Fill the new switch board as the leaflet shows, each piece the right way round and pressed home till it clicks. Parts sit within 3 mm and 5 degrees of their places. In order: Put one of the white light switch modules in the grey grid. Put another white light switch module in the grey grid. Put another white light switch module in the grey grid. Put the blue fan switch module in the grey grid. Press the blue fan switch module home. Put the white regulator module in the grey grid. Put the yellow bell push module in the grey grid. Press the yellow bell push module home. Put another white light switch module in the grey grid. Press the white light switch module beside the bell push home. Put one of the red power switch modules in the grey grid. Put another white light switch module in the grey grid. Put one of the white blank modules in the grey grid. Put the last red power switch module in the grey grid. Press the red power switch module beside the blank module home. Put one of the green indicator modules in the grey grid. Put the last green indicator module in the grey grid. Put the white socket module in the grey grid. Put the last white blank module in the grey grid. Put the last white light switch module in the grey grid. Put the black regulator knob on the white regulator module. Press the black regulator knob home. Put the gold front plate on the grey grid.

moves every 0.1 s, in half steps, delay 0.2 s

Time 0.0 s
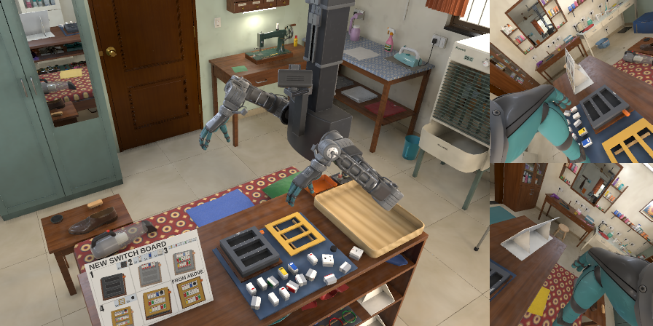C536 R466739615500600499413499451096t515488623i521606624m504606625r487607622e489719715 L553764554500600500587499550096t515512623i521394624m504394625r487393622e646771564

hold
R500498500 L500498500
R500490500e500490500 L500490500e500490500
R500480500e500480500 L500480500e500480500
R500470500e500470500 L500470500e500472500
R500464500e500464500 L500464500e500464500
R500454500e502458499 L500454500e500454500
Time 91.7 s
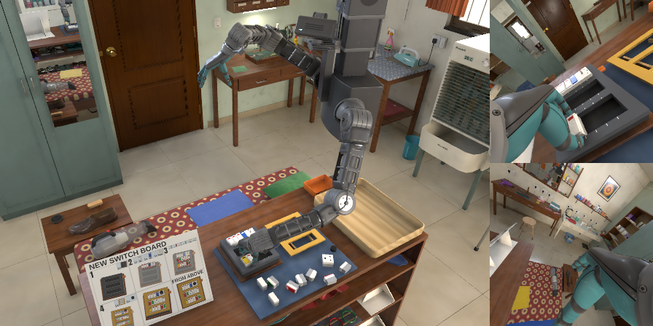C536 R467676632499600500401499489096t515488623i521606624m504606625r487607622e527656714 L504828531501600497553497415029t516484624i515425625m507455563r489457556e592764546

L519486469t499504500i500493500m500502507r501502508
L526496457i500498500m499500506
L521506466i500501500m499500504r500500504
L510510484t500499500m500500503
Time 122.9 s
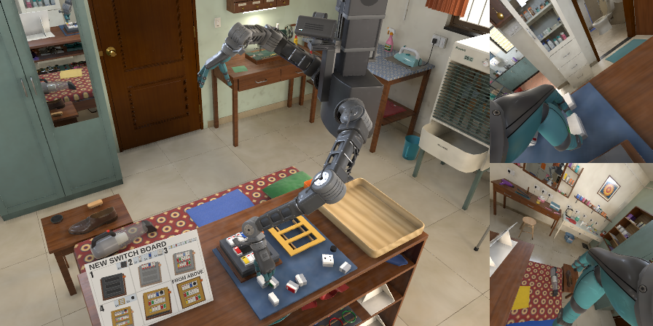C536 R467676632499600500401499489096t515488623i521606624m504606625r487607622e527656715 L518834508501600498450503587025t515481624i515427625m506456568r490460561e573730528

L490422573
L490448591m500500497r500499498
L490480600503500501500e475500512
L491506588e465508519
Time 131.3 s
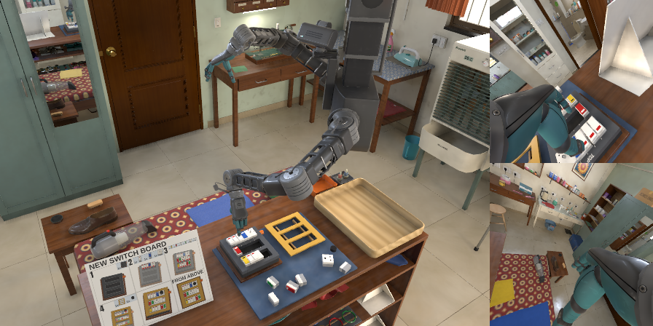C536 R470685664499600500401499517096t515488623i521606624m504606625r487607622e551665727 L491813559500600498472502596039t515490624i516416626m506457574r490460566e544728530

L528476469503494492500
L553486439506484484500
L575506416510476475500
L589522403515470466500
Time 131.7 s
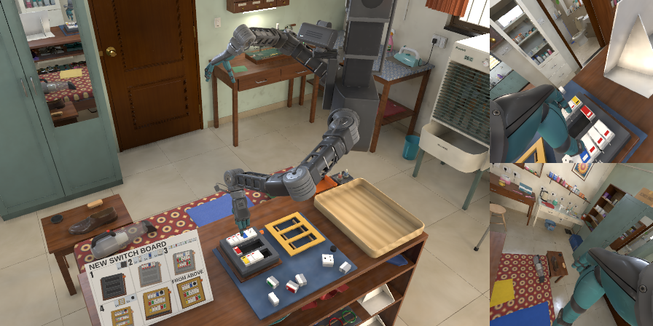C536 R470685664499600500401499517096t515488623i521606624m504606625r487607622e551665727 L497811552506600500467502594039t515490624i516416626m506457574r490460566e549726525

L589530398520466464500
L587536399524464462500
L589542398527464463500
L590546400528464465500
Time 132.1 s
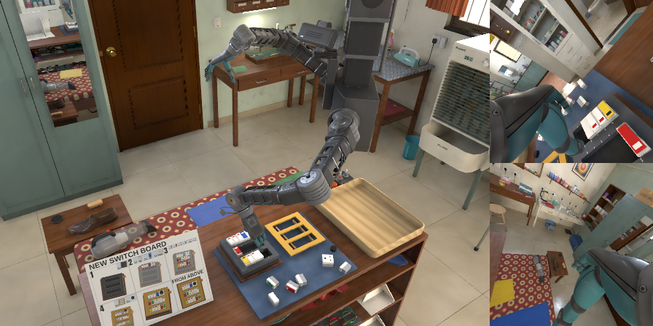C536 R470685664499600500401499517096t515488623i521606624m504606625r487607622e551665727 L514815534526595515448501586039t515490624i516416626m506457574r490460566e558724519

L588552401529466468500
L585558404527468474500
L579560414524472480500
L560554434518480487500
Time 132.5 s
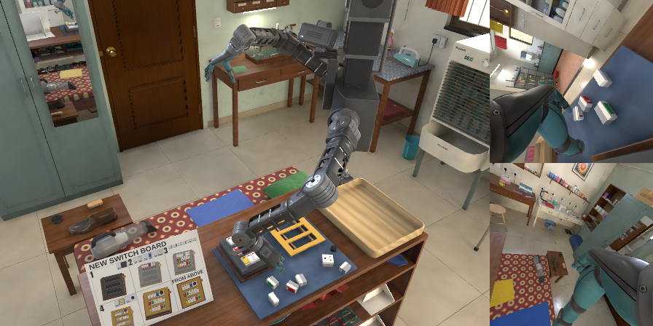C536 R470685664499600500401499517096t515488623i521606624m504606625r487607622e551665727 L536826512541579546426500567039t515490624i516416626m506457574r490460566e564727517

L541542456512488492500
L520522477505496496500
hold
L499500498
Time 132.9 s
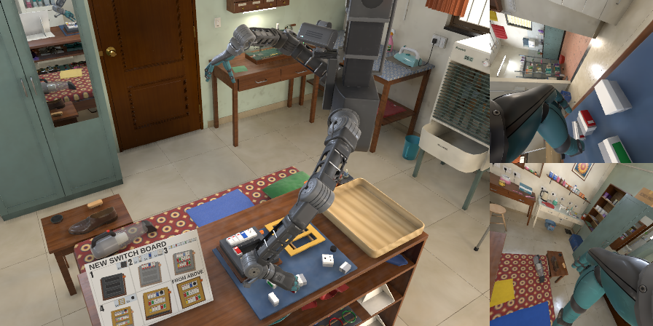C536 R470685664499600500401499517096t515488623i521606624m504606625r487607622e551665727 L546834502542570558419500559039t515490624i516416626m506457574r490460566e562735521

hold
hold
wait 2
L502522499499500498500
L504542498496500497500
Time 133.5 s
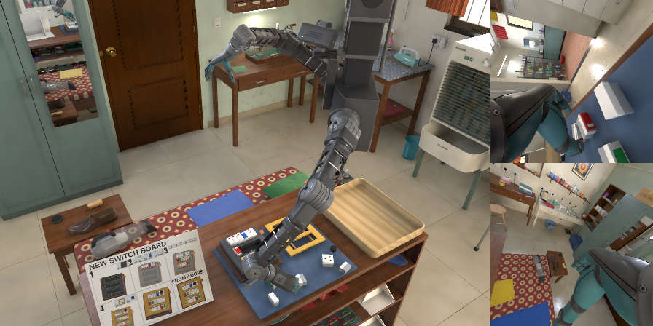C536 R470685664499600500401499517096t515488623i521606624m504606625r487607622e551665727 L546834502542571557419500559039t515490624i516416626m506457574r490460566e562735521

L503544501
L501530502
L499514498
hold
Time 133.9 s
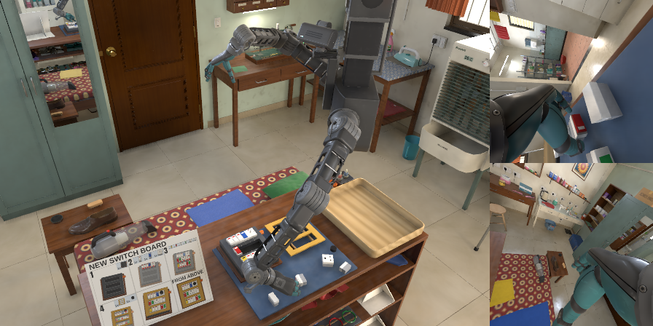C536 R470685664499600500401499517096t515488623i521606624m504606625r487607622e551665727 L546841502543571556419502559039t515490624i516416626m506457574r490460566e559742525

hold
L500500500
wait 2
Lt500488500i499511500
hold
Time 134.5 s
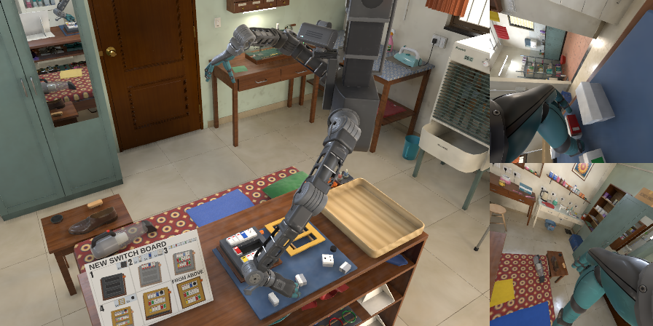C536 R470685664499600500401499517096t515488623i521606624m504606625r487607622e551665727 L546843502543571556419502559039t515490624i516416626m506457574r490460566e558744526

Lt500489500i500512500
Lt500498500i500502499
Lt500496499i501509498m500500499r500500499
Lt501488497i502516496m500500497r500500497
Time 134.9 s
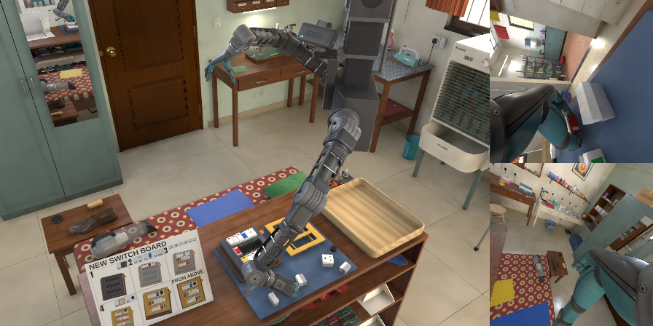C536 R470685664499600500401499517096t515488623i521606624m504606625r487607622e551665727 L546843502543571556419502559026t515481625i515424626m506457574r490460566e558744526

Lt502481496i503520496
Lm500500497r500500497
L498486501498500501500t502479496i502520496m500500497r500500497
L495458504495500504500m500500497r500500497
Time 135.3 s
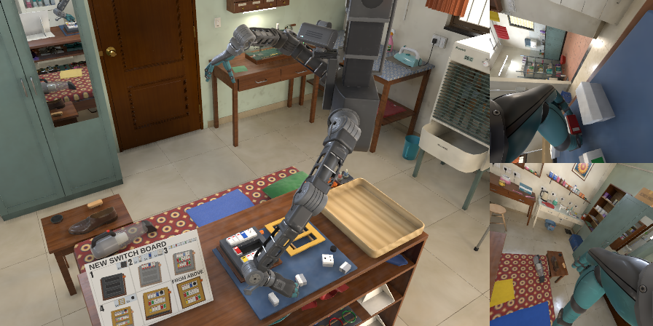C536 R470685664499600500401499517096t515488623i521606624m504606625r487607622e551665727 L546843502543571556419502559025t515482624i515427625m506457571r490460564e558744526

L493442512485504511500m500500497r500500497
L487446524475508518500
L482456537469510523500m500500497r500499497
L478458543467512529500
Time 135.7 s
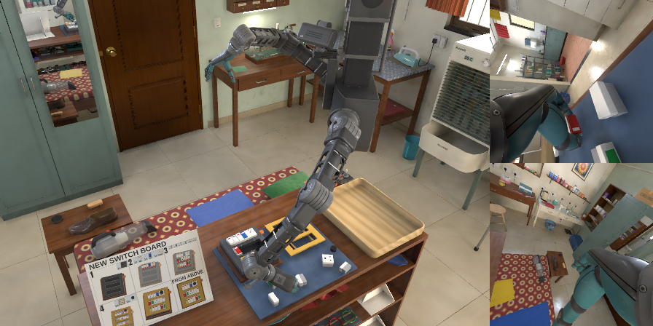C536 R470685663499600500401499517096t515488623i521606624m504606625r487607622e551665727 L545834503539578549421502561024t515481624i515427625m506457567r490460559e566729517

L477458549462514536500m500500497
L476460556453516542500m500499498r500499499
L473466564450518548500
L470472567451518554500
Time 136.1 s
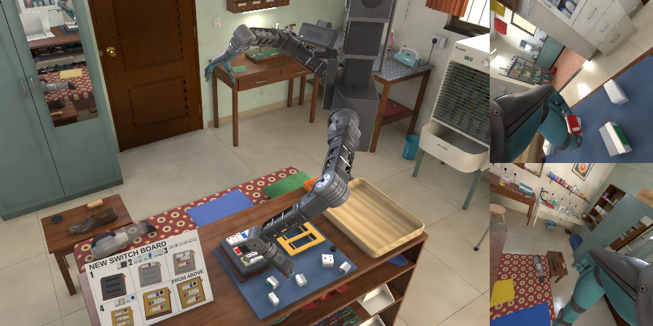C536 R470685664499600500401499517096t515488623i521606624m504606625r487607622e551665727 L541827510526593526426501567024t515481624i515427625m506457565r490459557e574719512

L471476569450518557500m500499499r499499499
L471482569450518559500
L465488572454520562500
L463492571458518562500e446554526
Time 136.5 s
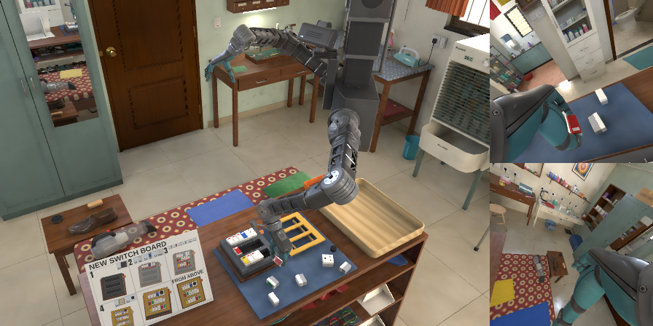C536 R470685664499600500401499517096t515488623i521606624m504606625r487607622e551665727 L533821522489599489436501576025t515481624i515427625m506455563r490458556e578716510

L466498565467514551500
L469504552478512537500
L483506530488506521500
hold
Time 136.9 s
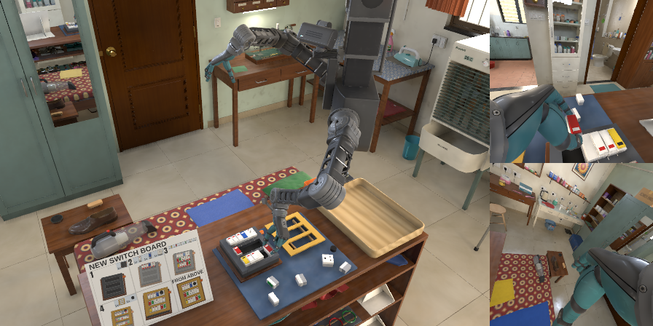C536 R470685664499600500401499517096t515488623i521606624m504606625r487607622e551665727 L523818538445576465447500585025t515481624i515427625m506455562r489457556e565729517

L498500501
hold
hold
hold
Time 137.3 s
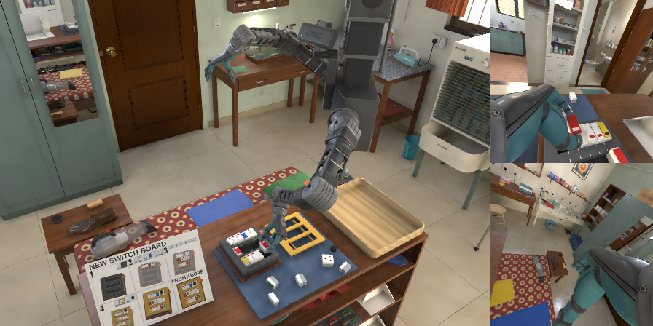C536 R470685664499600500401499517096t515488623i521606624m504606625r487607622e551665727 L521819540439571464449500586025t515481624i515427625m506455562r489457556e564731518

hold
L498504496505504502500
L495510494510506502500
L498516492511504504500
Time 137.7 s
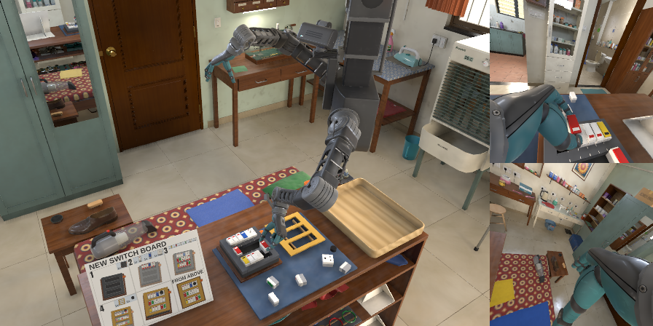C536 R470685664499600500401499517096t515488623i521606624m504606625r487607622e551665727 L521819540439571466450498586025t515481624i515427625m506455562r489457556e565730518

L500520496512500506500
L502520499510500506500
L499520498506500504500
L500516496
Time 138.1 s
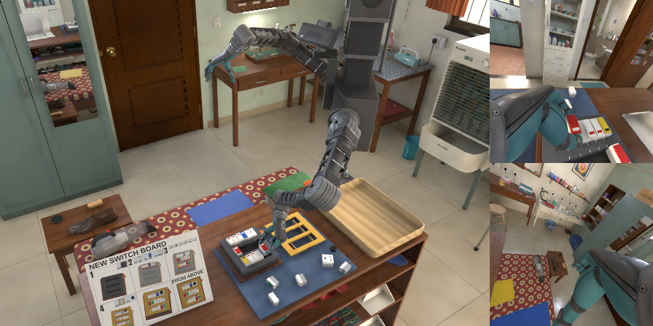C536 R470685664499600500401499517096t515488623i521606624m504606625r487607622e551665727 L521822539436571471451491587025t515481624i515427625m506455562r489457556e566729517

L502512495
L501508497496500495500
L497508504490500494500
L496510506488502493500
